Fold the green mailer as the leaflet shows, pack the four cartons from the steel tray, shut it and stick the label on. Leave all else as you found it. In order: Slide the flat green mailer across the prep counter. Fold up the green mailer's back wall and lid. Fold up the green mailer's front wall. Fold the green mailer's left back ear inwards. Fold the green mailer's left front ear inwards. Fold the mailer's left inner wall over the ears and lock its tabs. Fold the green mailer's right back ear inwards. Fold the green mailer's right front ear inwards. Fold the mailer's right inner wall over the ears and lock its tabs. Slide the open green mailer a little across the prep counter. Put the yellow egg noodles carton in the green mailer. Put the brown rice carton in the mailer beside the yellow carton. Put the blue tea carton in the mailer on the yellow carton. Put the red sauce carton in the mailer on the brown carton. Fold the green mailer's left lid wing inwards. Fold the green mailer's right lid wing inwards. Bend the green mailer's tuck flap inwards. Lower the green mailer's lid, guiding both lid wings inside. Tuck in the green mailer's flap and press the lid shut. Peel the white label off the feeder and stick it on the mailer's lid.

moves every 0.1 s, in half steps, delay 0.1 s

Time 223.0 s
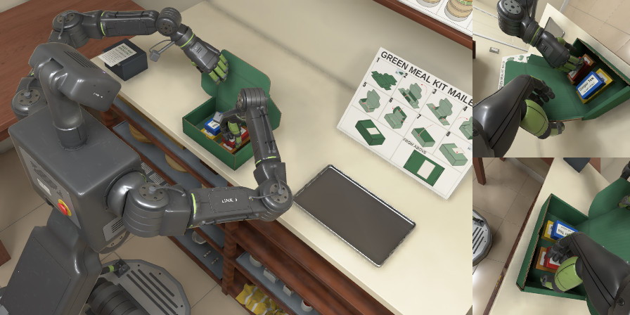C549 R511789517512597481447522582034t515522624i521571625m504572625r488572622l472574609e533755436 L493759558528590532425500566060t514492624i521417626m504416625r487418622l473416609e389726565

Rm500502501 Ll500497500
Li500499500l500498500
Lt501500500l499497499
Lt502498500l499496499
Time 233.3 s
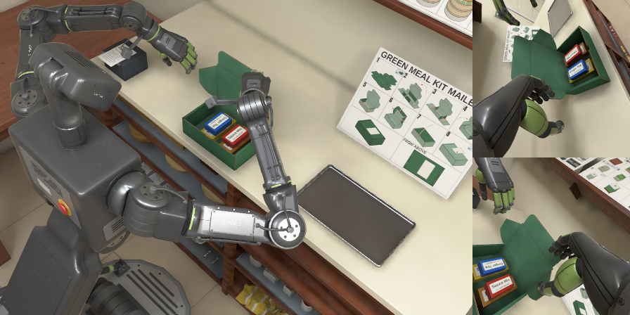C549 R520739515509588546510453588059t515511624i521584625m504585625r488584622l472586609e538752414 L467753564516591539408499539051t515486624i521420625m504420625r488420622l473418609e365723564

R489498529519530493500t500498500i501500500m500499500 L505482509
R488498531520530492500i500501500 L507484507
R488498531522530491500 L507484504
R489496529520530489500 L507482504
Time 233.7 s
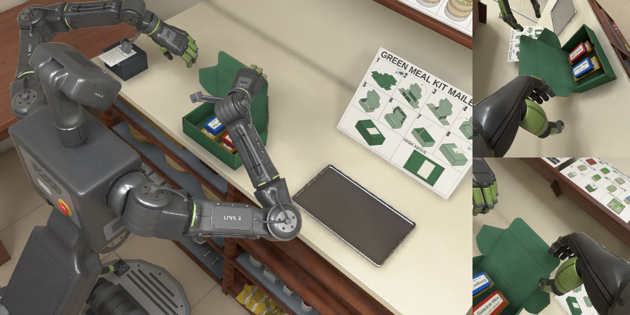C549 R519739522524580555526441576057t515512624i521583625m504584625r488584622l472586609e535757424 L468750566516591539408500540051t515486624i521420625m504420625r488420622l473418609e367721564

R491496531520532489500 L508482506
R489498532522532491500 L507482507
R490498534522530491500 L507482507
R493500539520528489500e473514559 L505484506
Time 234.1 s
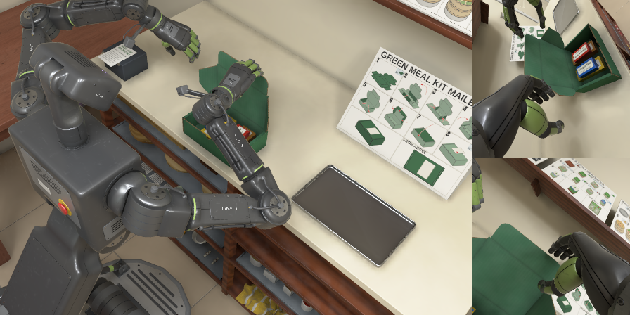C549 R517738529542569558538428558058t515510624i521583625m504584625r488584622l472586609e530762438 L470746568516591539408500540051t515486624i521420625m504420625r487420622l473418609e369720564

R496504548522524488500 L506486503
R501510565523516484500 L504490502
R505516575522508482500
R506512550513502488500 L500496497
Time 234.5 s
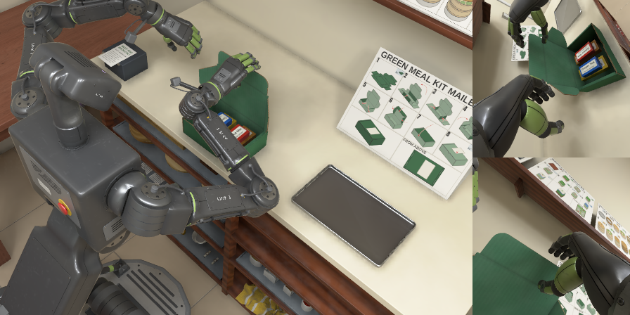C549 R517740542557555561538416540058t515510624i521583625m504584625r488584622l472586609e523766448 L471744569516591539408500540051t515486624i521420625m504420625r487420622l473418609e370720564

R502504514
hold
R500496494
hold
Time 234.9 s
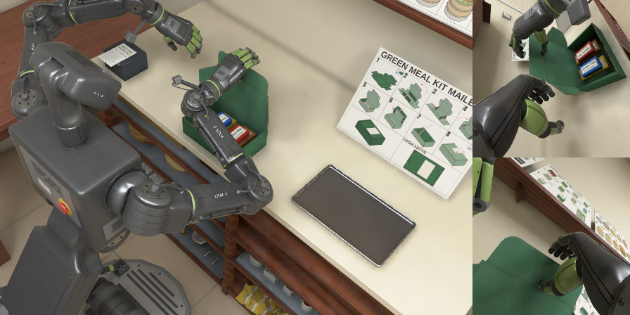C549 R518741547560550563534414537058t515510624i521583625m504584625r488584622l472586609e522767449 L471744569516591539408500540051t515486624i521420625m504420625r487420622l473418609e370720564

hold
R502496496
R503496494
hold
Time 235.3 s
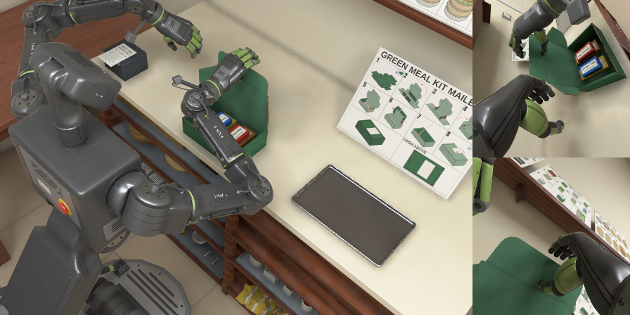C549 R518741547560550563534414537058t515510624i521583625m504584625r488584622l472586609e522767448 L471744569516591539408500540051t515486624i521420625m504420625r487420622l473418609e370720564

hold
hold
R500524497503500497500e500512489
R500550494507500493500e498526477
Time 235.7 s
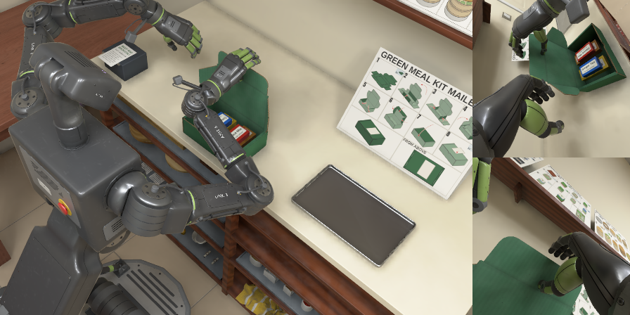C549 R518741547560550563534413536058t515510624i521583625m504584625r488584622l472586609e523768448 L471744569516591539408500540051t515486624i521420625m504420625r487420622l473418609e370720564

R497546491514500489500
R495530489520500484500
R492520486522500479500
R490520487525500477500
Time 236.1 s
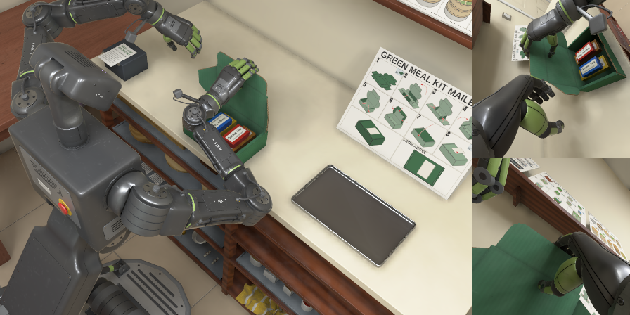C549 R517748545563538567526408528058t515510624i521584625m504584625r488584622l472589608e522773443 L471744569516591539408500540051t515486624i521420625m504420625r487420622l473418609e370720564

R488526484525500477500i500498500l500495501e492522483
R485534481525500480500l500494502
R482542478519500485500i500496500
R481552477i500494501
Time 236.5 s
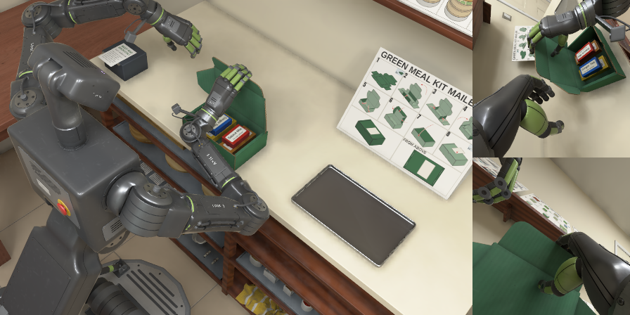C549 R513750541568511572507401508061t515510624i521589625m504584625r488584622l472594607e520779439 L471744569517591539408500540051t515486624i521420625m504420625r487420622l473418609e371720564

R484562480494500505500i500491501l500489503
R488560484488500514500i500490501l500488503
R492546488484500518500i500493500l500489502
R492538488478500521500t500498500i500495500m500500499r500501500l500496501e496508490
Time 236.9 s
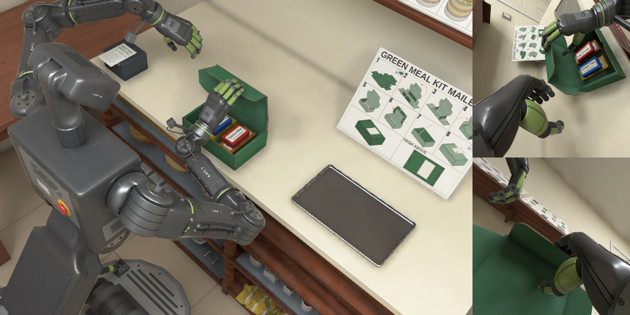C549 R509761537568516572511401512061t515510624i521585626m504586626r488585622l472584610e517784435 L471744569516591539408500540051t515486624i521420625m504420625r487420622l473418609e371720564

R485500475481498518500i500495500m500499500l501503500e506496492
R481460460485496514500t500501500i500498500m500499500r500496500l500502499e516488491
R493450452484488512500t501509500i500496500m500498500
R506458451480482514500i500498500m500498500
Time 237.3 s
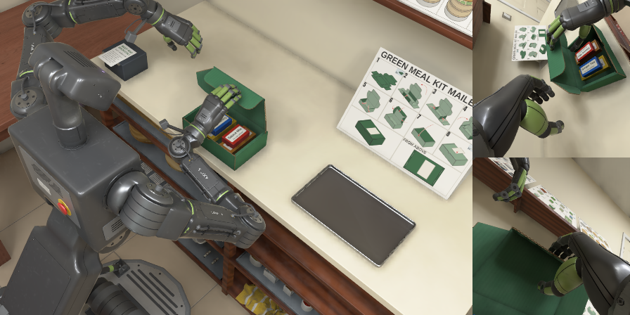C549 R506759531563533570522406525061t515510624i521585626m504586625r488584622l473583610e521781431 L471744569516591539408500540051t515486624i521420625m504420625r487420622l473418609e370720564

R513464449480478514500t500509500i500496500m500497500r500497500l500499500
R513468449480476514500t499496500i500499500r500501500l500502500
R516470452478476515500 L500498497
R518472455477476513500t500496500i500497500m500497500r500499500l500500499
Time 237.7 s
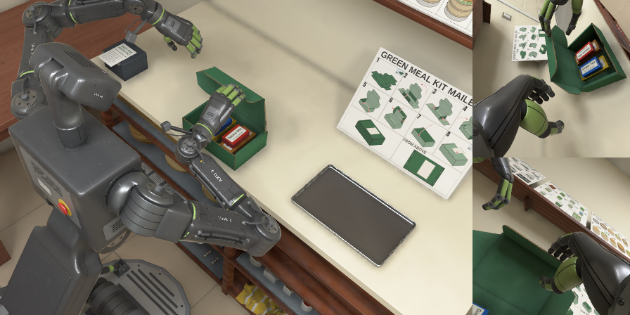C549 R508753521546550573525413543052t515516625i521582626m504583625r488582622l472583609e530771418 L471744569516591539408500540051t515486624i521420625m504420625r487420622l473418609e370720564

R522474460476478512500l500499500e539416428
R528476465476480512500l500499500e531418427
R535478470473482512500e522420430
R539482474470482509500
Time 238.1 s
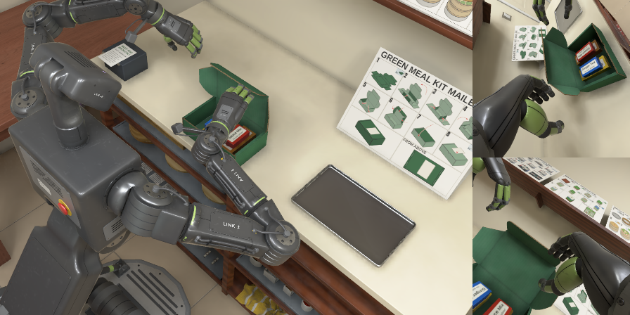C549 R513748513530567568524425562052t515513625i521580626m504580625r488580622l473583609e537754403 L471744569516591539408500540051t515486624i521420625m504420625r487420622l473418609e370720564

R539480477470482509500
R539480477471484510500
R540480479471484510500
R540482479470484509500
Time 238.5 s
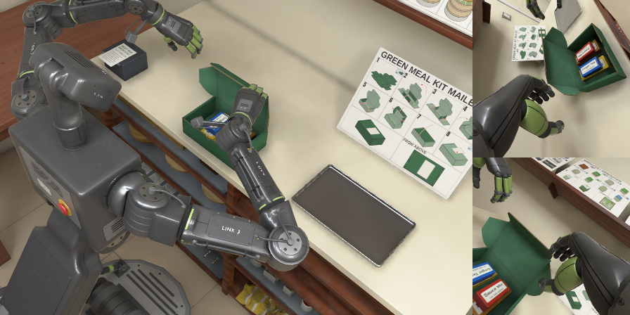C549 R522745508517582555520443580052t515513625i521579626m504580625r488580622l473583609e538740394 L471744569516591539408500540051t515486624i521420625m504420625r487420622l473418609e370720564

R539482480470484509500
R535482481473484509500
R519486488484488507500
R503494494
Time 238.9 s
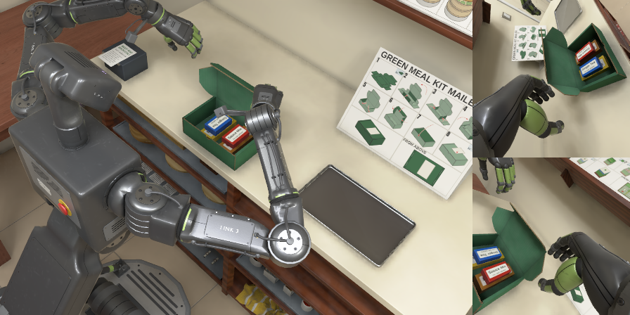C549 R530742504506592538513461591052t515513625i521579626m504580625r488580622l473583609e538735393 L472744569516591539408500540051t515486624i521420625m504420625r487420622l473418609e370720564

hold
hold
hold
hold
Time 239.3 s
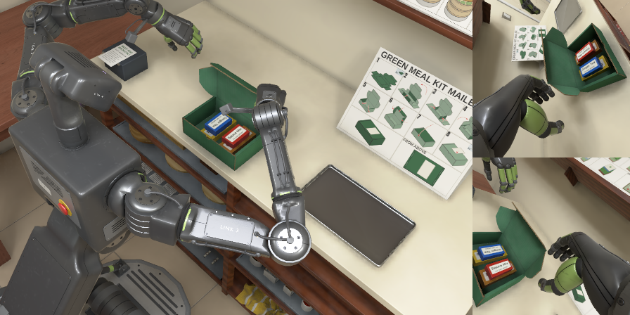C549 R530741503505592538512462592052t515513625i521579626m504580625r488580622l473583609e538735393 L471744569516591539408500540051t515486624i521420625m504420625r487420622l473418609e370720564

R497500497
R496500498
hold
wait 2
R512504519489494500500 L518500502490490504500
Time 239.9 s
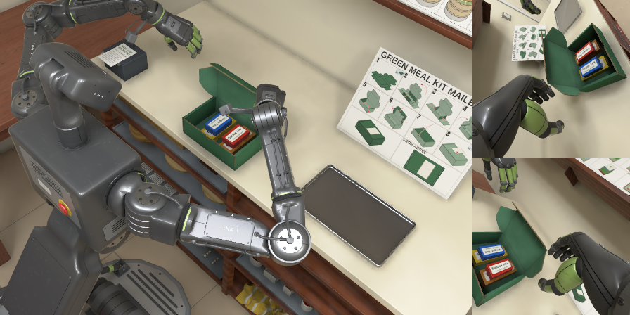C549 R530742503505592538512462592052t515513625i521579626m504580625r488580622l473583609e538735393 L471744569516591539408500540051t515486624i521420625m504420625r487420622l473418609e370720564

R524508540477488499500 L539502507479480506500
R530508552473486501500 L549504511473476506500e558484500
R530508549473486501500 L546504511473476506500
R527506546475484499500 L544500508473476506500
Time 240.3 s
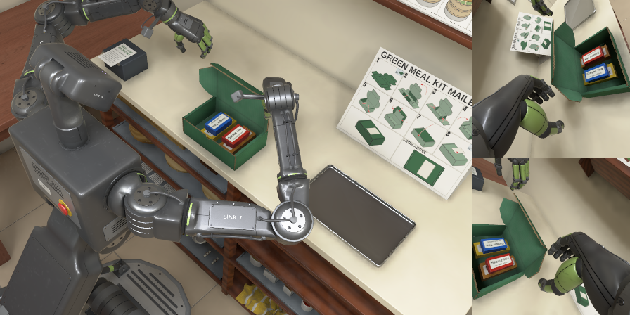C549 R535744512502597523504477597052t515513625i521579626m504580625r488580622l473583609e540734405 L480745571508596525403501526051t515486624i521420625m504420625r488420622l473418609e379718565

R526506545476486498500e495474582 L542502507473476506500
R523512545477488499500 L541506505476478506500
R521516540480488499500 L537514507480480505500
R510532529486490500500 L527528502486486502500
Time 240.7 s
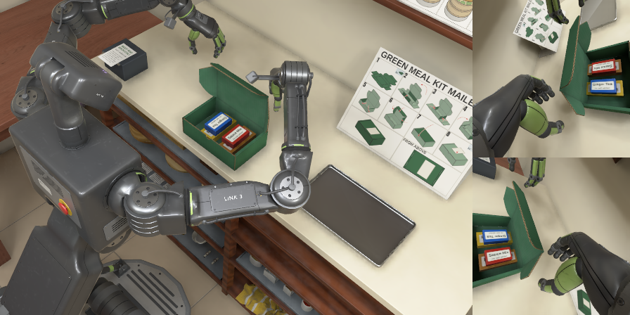C549 R541748522500600503492497600052t515513625i521579626m504580625r488580622l473583609e539729427 L490748572499600505400499508051t515486624i521420625m504420625r488420622l473418609e394717563

R501544516493496498500 L516542496492492500500
R487548510 L510546485
R477540511 L511542476
R464528517503500500500 L519528465500500497500
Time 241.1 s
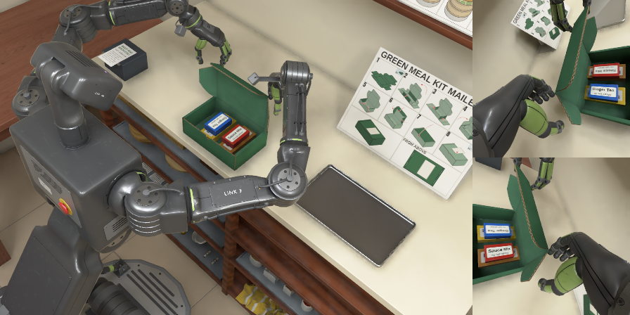C549 R540757525500600499490501600052t515513625i521579626m504580625r488580622l473583609e538731430 L493756570499600500400499504051t515486624i521420625m504420625r488420622l473418609e395720564

R451514524504500502500 L527514453499500496500
R447506517508500500500 L520504448500500492500
R447504505514498500500 L507504449500502486500e489502502
R454508486523496504500t501503500e508522459 L489508453499504479500
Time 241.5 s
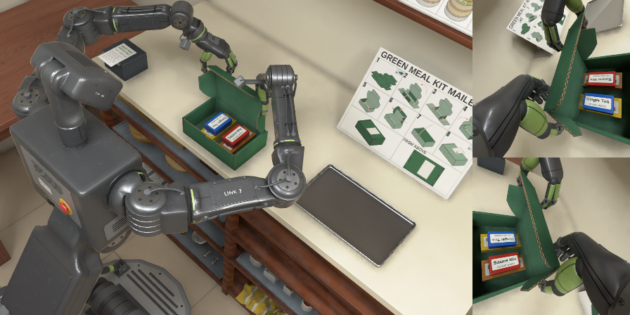C549 R531760529500600504490496599053t514511624i521579626m504580625r488580622l473583609e538734432 L498760561503600501400503504054t513489624i521420625m504420625r488420622l473418609e397722564

R457516472530494505500t502504500 L474514455498504472500t503496500
R460522463532492505500t503502500i500499500r500497500l500496500 L466522458495508466500t504495500
R462528459534490507500t503507500i500496500m500498500r500494500l500493500 L462528459494510464500t504494500
R464532459532486508500t503513499i500493499m500497499 L461534465494514464500t505493500
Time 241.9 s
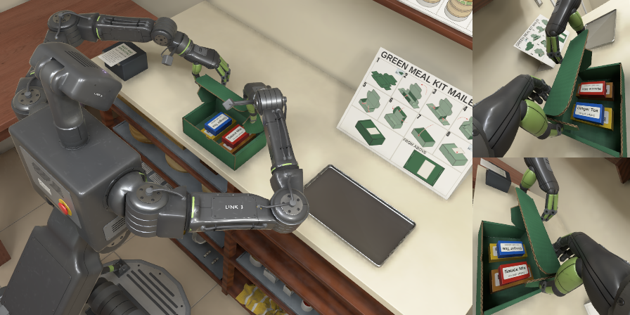C549 R521764523496596528485471595053t512511624i521579626m504580625r488577622l473579609e539744414 L492764551528596498404528509054t513489624i521420625m504420625r488420622l473418609e381730566

R469536464532482508500t503514499m500496499 L464536468494518467500
R474540467529478508500t502511499i500494499r500497500l500497500 L468540472492522471500t505494500
R480542470525476509500t500505499m500497500r500496500l500497500 L472542477492524474500t504494500
R484546474524474511500t499501500i501496500m500499501 L475546482492526474500
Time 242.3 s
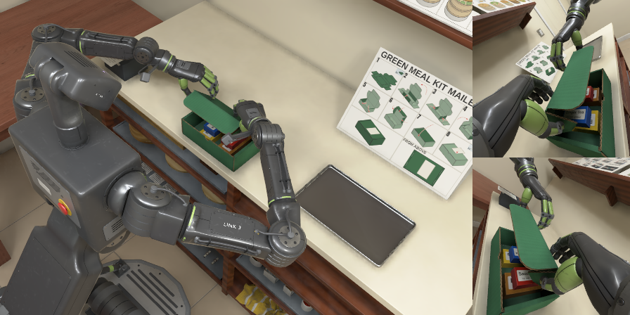C549 R516771517487588545475453585043t515519624i520576625m504576624r488573622l473575609e538751403 L486771545545589489414546520052t516487624i521420625m504420625r488420622l473418609e371738565

R488544478522474509500t499499500i501497500 L481544488494526476500
R493528487514482503500i501498500 L489526494496516484500
Rt499500500 Lt501497500
R497500497500498500500m500501500 L499498499
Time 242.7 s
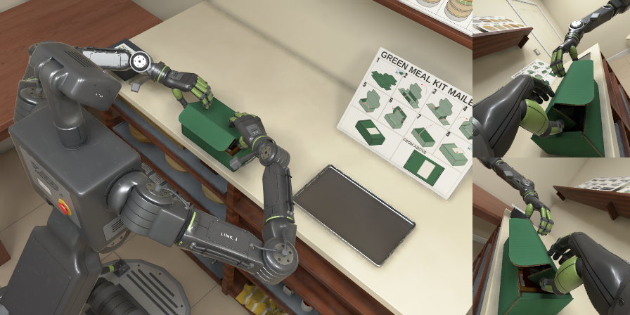C549 R513778514476581553465441573046t514515624i521577625m504575625r488571622l473573609e533761397 L483778543554581479424558530050t517485624i521420625m504420625r488420622l473418609e365752562

Rt500501500i500498500 Lt500497500
Rt501501500
Ri500498500 Lt500497500
Rt501501500 Lt500498500
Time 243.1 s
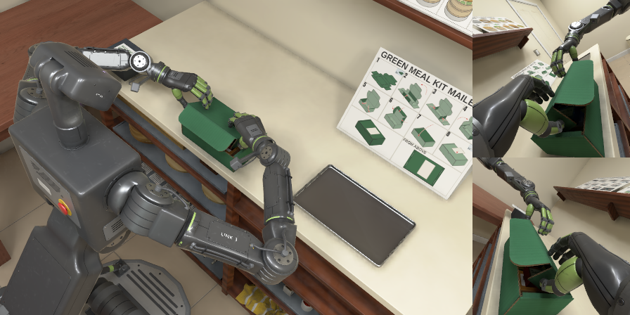C549 R513778514475581553466442573047t513514624i521577626m504576625r488571622l473573609e533761397 L483778543554582479424558530050t516485625i521420625m504420625r488420622l473418609e365752562

hold
hold
Lt500498499
R500494497500502500500 L497494500t499498499
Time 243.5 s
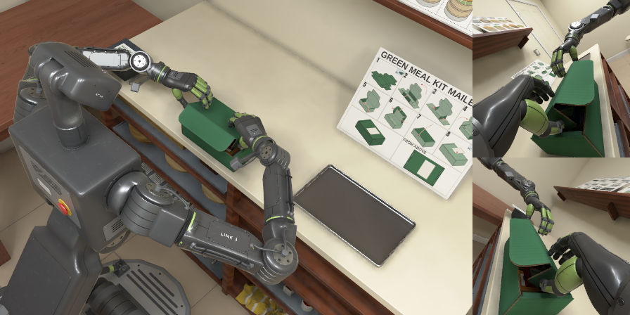C549 R513779514475581553465442573048t513514624i521577626m504576625r488571622l473573609e533761397 L483778543554582479424558530051t516486624i521420625m504420625r488420622l473418609e365752562

R515468486493510498500 L490470512503496509500
R529438475489518497500 L482442525508494517500
R525420482489518497500e516436488 L491428522511504523500
R508418500492514497500t501502500i500498500m500499500r500499500l500499500e515448508 L508432514512516524500t500501501
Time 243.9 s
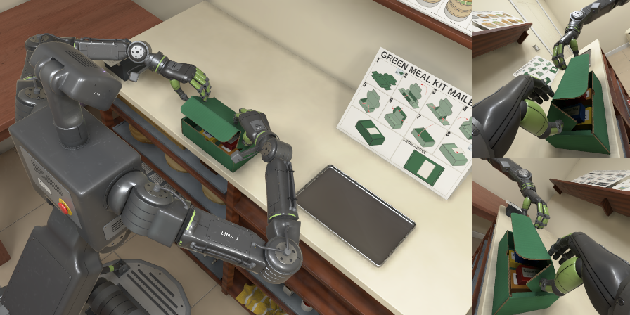C549 R518768510482585550472447580046t514515624i521575626m504576625r488571622l473573609e536752393 L481768547545588483418548532049t515484624i521420625m504420625r488420622l473418609e366743564

R492422518493516498500t501499500i500504500m500503500r500510500l500509500e515458525 L533454518513522526500t500502501
R477432525493520498500e515458533 L553482524513522526500
R459446530493524498500e513466543 L571514529513520526500
R448452532496526498500e511474553 L584534531516518526500
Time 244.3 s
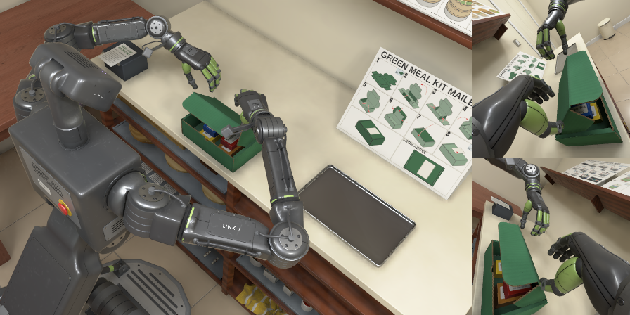C549 R514754515490588547484452586050t515514624i521579626m504579625r488580622l473582609e539743401 L491765552524596486417528549051t515486625i521420625m504420625r488420622l473418609e387737566

R451460530497524500500i500501500m500501500 L585550529518516525500
R461468523500520500500 L578562525518514522500
R474480516500514500500 L566576518516510520500
R484492518500510500500 L549586509516508517500
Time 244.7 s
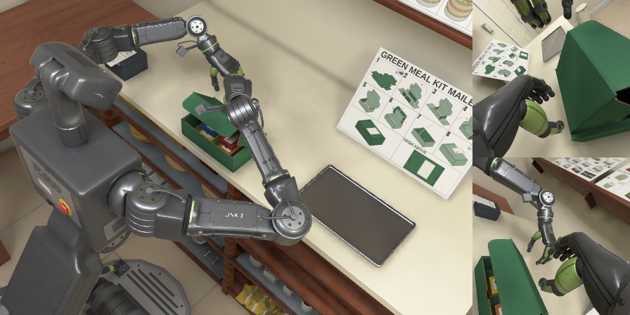C549 R506747521497588547497453588051t515514624i521580626m504580625r488580622l473582609e540740411 L507778558505600495420507560051t515486625i521420625m504420625r488420622l473418609e415737558

R475498543500516500500 L524590499512504510500
R464498567500524500500 L502584493507502504500
R469496551501518499500 L492554497
R484496521
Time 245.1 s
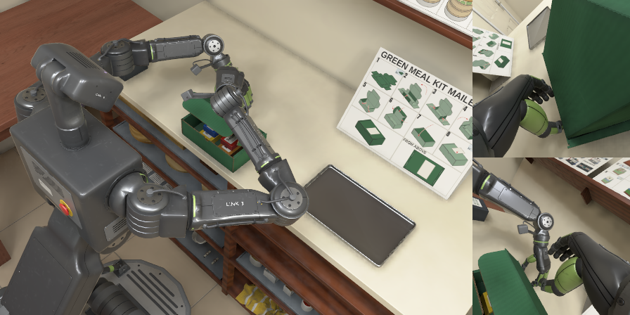C549 R501747532503588547508453588051t515514624i521580626m504580625r488580622l473582609e538740427 L510795558499600500422499562051t515486625i521420625m504420625r488420622l473418609e422744554

hold
R500498494500500500500
hold
hold
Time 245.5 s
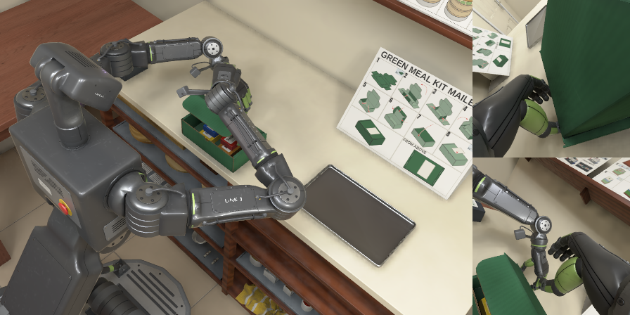C549 R501747532504588547509453588051t515514624i521580626m504580625r488580622l473582609e538740427 L510795557500600501422499562051t515486625i521420625m504420625r488420622l473418609e421744554

hold
L494498500
L496498498
hold
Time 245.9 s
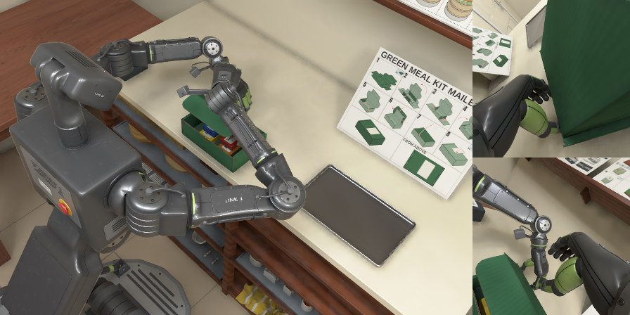C549 R501747532504588547509453588051t515514624i521580626m504580625r488580622l473582609e538740427 L510795558500600501422499562051t515486625i521420625m504420625r488420622l473418609e421744554

hold
hold
R481522480 L497498497
R464546462500502500500 L499498496500502500500
R464554462
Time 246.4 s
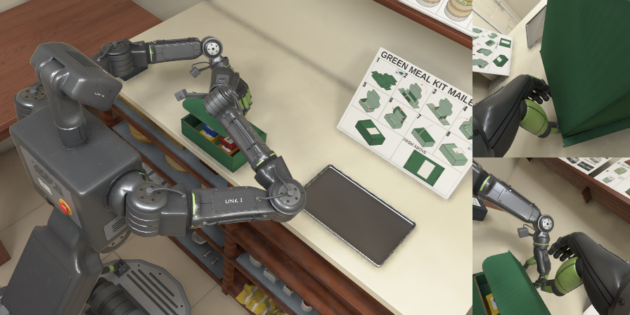C549 R499750529504588547509453588051t515514624i521580626m504580625r488580622l473582609e538742426 L510795558500600501422499562051t515486625i521420625m504420625r488420622l473418609e421744554

R474548472
R488546487e498524486 L497498497
R500546500
R507546507507502499500
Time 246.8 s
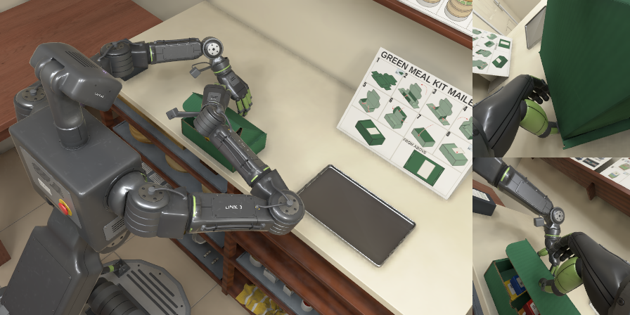C549 R495761524504588547509453588051t515514624i521580626m504580625r488580622l473582609e538748423 L510795557500600501422499563051t515486625i521420625m504420625r488420622l473418609e421744554

R511546509517502498500
R512542510523500498500
R514538509523498498500
R507536504
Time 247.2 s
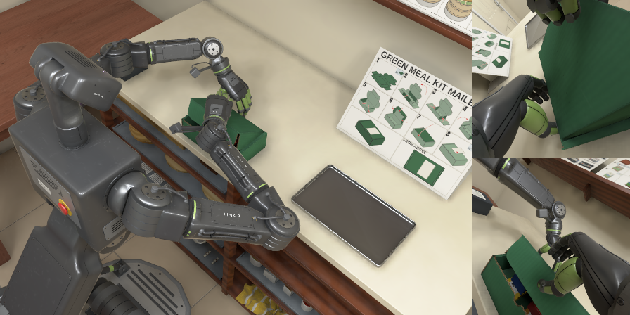C549 R497771527505581559509441580054t517511624i521580626m504580625r488580622l473582609e535761416 L510795557500600501422499563051t514486625i521420625m504420625r488420622l473418609e422744554

R500536500501500499500t497504501
R496534498492502500500
R493530498487502501500t496504500
R492528497482500501500 Lt501500499
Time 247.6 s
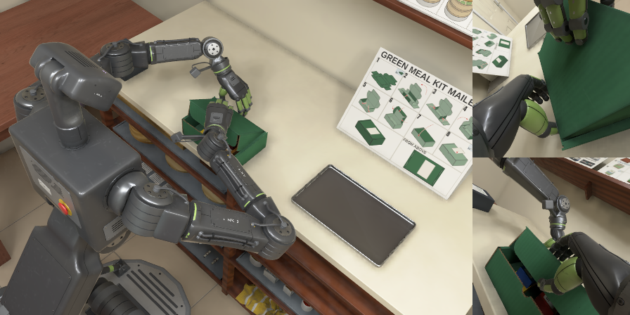C549 R496778526505583555510444582053t516513625i521581625m504580625r488580622l473582609e534764416 L510795557500600501422499563051t514486625i521420625m504420625r488420622l473418609e422744554

R492524497479500501500t496503499i500498500e506480524
R496516498486500500500t496504499
Ri500497500 Lt502500500
Rt497506500i501496500
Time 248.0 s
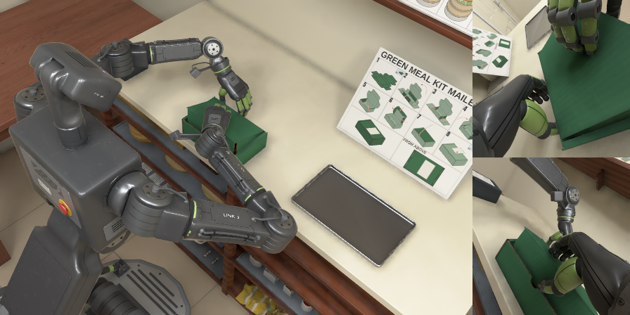C549 R495781525505588548510452587054t515512625i521582625m504580625r488580622l473582609e535761418 L510795557500600501422499563051t515486624i521420625m504420625r488420622l473418609e422744554

R501502501497500500500
Rt497507499
Ri500496500 Lt501501501
R499502501496500498500
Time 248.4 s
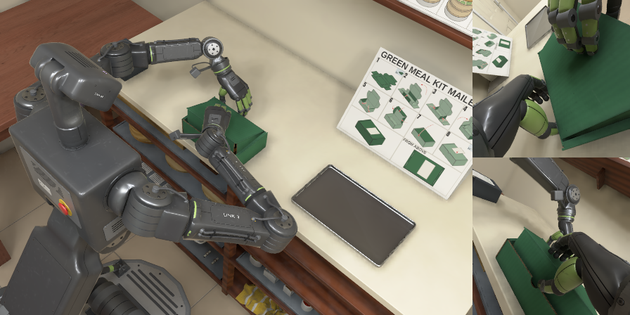C549 R495781525504588547510452587054t515512625i521581625m504580625r488580622l473582609e535761418 L510795557500600501422499563051t515486624i521420625m504420625r488420622l473418609e422744554

R492502500484500501500t496508499i500495500
R484504498472498502500
R480504497466498502500
R478504494466498502500i501495500 Lt501499500
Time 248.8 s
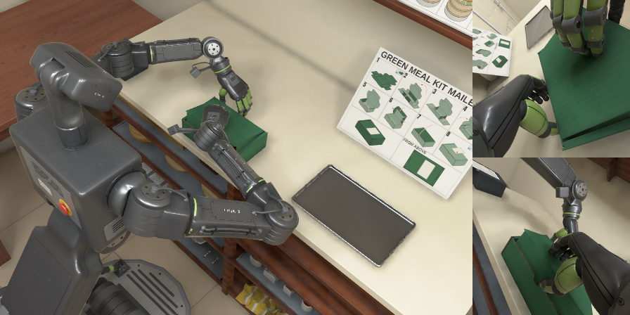C549 R493782524503593536511464593050t513515624i521581625m504580625r488580622l473582609e535758422 L510795557500600501422499563052t515487625i521420625m504420625r488420622l473418609e422744554

R480506494466500502500t500503500
R487510495465500503500t502497501 Lt501499500
R492514500467500503500t503495501 Lt501499500
R496514501472500502500
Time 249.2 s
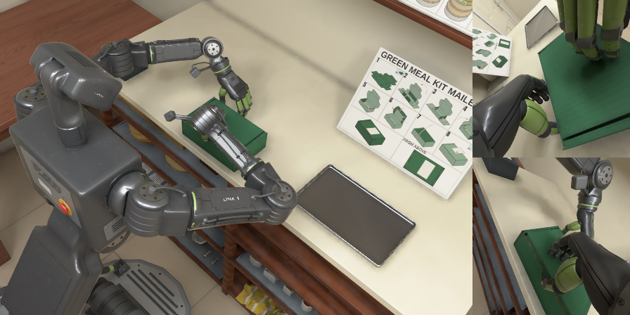C549 R490785523500600508511492599047t514517624i522577625m504580625r488580622l473582609e535751435 L510795557500600501422499563051t516486625i521420625m504420625r488420622l473418609e421744554

R497508500482498501500
Ri499502500m500499500
Ri499503500 Li499500500
R497502497t500499500
R497498497i500502500m500498500 L500494500
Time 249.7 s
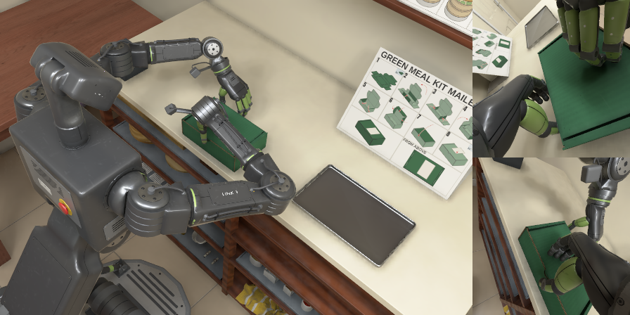C549 R490786523500600500511500599050t515515625i521578625m504581625r488580622l473582609e534750438 L510795557500600501422499563051t516486625i521420625m504420625r488420622l473418609e421744554

R497486497 L505474506t500500499
R503472494t500505500i500495500m500495500r500495500l500495500 L507452513t499499500i501500500r500502500l500502500e514472492
R532460476503496500500i500495500m500495500 L488444519499490496500t500492499i501504500m500502500e481468515
R562458452506490500500t501510499m500498500r500495500 L462448524497480494500t499498500i500503500m500503500r500502500
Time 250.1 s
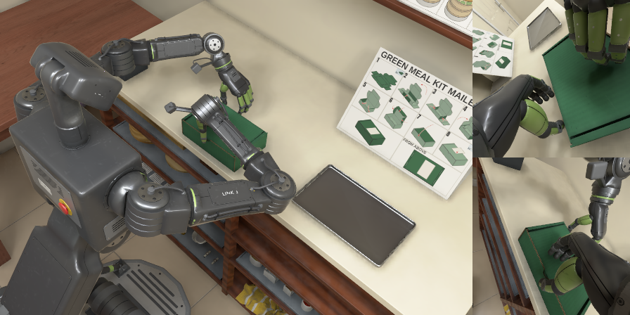C549 R491783522500600500510500599046t515516625i521577625m504577625r488578622l473579609e535747435 L511789559500600500422500562050t515485624i521420625m504420625r488421622l473419609e421739555

R577458442508488500500t500502500m500498500e527476395 L448450527497474494500t500489499i500506500m500504500
R575460440508488500500t501511498i500493499m500497499 L447450525497474494500t499502500i500501500m500501500
R571464439506492500500t500498500i500499500m500499500 L440454521495472494500
R563470441506496500500t500502500i500496500m500496500r500495500l500495500 L430464516496472493500t500508501i500496500m500497500r500498500l500498500
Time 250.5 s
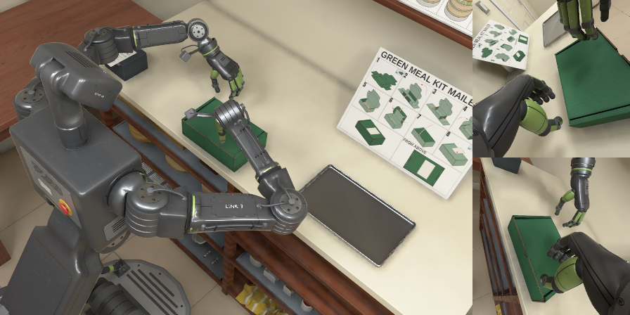C549 R507774509499600506502494600033t515525624i521571625m504574625r488575622l473577609e540743412 L501778565505600499411505546040t515479624i521425625m504423625r488422622l473420609e403735563

R551480441506500500500m500496501 L415472509497472494500
R544486439507504499500t500499500i501500500m500501500l500496500 L401478500497470494500e379482515
R539488439507508499500t500508498i500496499m500499499 L394482493499470493500t500501500i500499500
R536490439506508500500t500499500i500501500m500499500 L393484491499470493500
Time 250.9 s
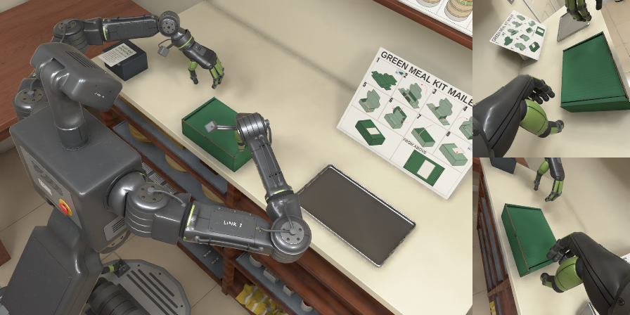C549 R519770497500599511503489599033t515524624i521570625m504572625r488570622l473573609e537741393 L482773566510599499404510525050t515485625i521421625m504421625r488420622l473418609e376732566

R536492439506508500500t500507499i500496500m500496500 L393486491497470494500
R537492440506508500500t501513497i500493499m500495499 L396486491497470494500
R537492440506508500500t502519495i500489498m500494499 L396486491497470494500
R537490440507508499500t500493502i500503501m500501501 L396484491497470494500
